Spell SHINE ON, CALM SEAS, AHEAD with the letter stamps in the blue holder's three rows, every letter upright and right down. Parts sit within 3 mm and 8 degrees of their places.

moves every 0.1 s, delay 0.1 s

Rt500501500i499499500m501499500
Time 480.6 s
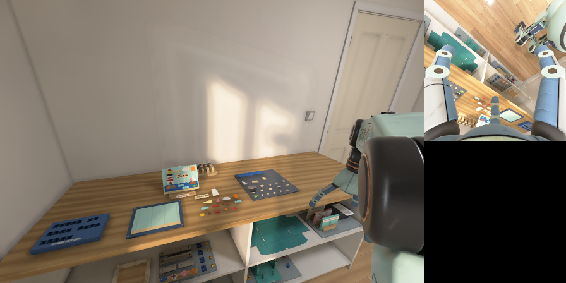C519 R604588346499600500413500451142t500418647i571541647m429541647e552518278 E470519

Rt500504500i494497501m506497501
Rt500522506i478487506m522487506
Rt500534507i477487505m523487505
Rt500534505i477487503m523487503
Rt500538498i477487500m523487500
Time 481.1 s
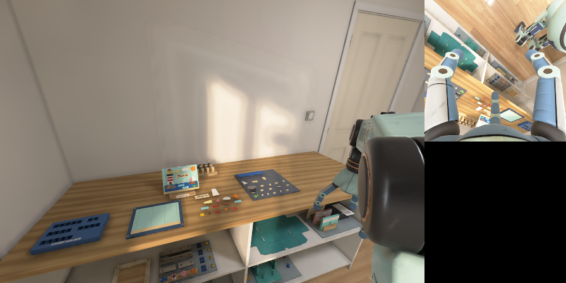C519 R604588346499600500413500451099t500445653i551529652m449529652e552518278 E470519

Rt500540490i479488498m521488498
Rt500539485i483490497m517490497
Rt500536478i488493496m512493496
Rt500531473i492496496m508496496
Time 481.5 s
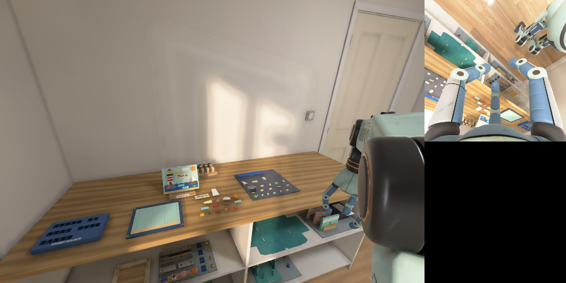C519 R604588346499600500413500451037t500488645i529517650m471517650e552518278 E470519

Rt500525475
Rt500519478i498499499m502499499
Rt500511483
Rt500505488
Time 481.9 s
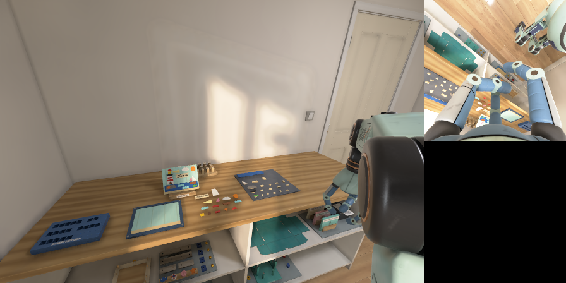C519 R604588346499600500413500451034t500525611i521513647m479513647e552518278 E470519

R500498500t500501493
R500494500t500500495e501494499
R500487500e501486499
R500482500t500499498e502480498
